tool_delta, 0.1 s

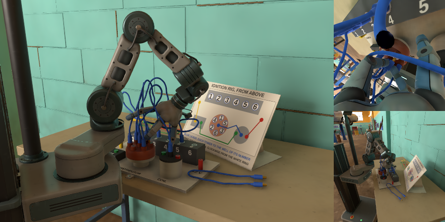R -75 407 1142, -65 75 14, -17 3 -98, 9, tips 0 -13 156, 97 0 156, 0 14 157, -97 0 155. Base. Camera 529, -1 27 96, 100 2 0

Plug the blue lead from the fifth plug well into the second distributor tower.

R509500500500510500491t500518490m500472482r499500499 B500500500
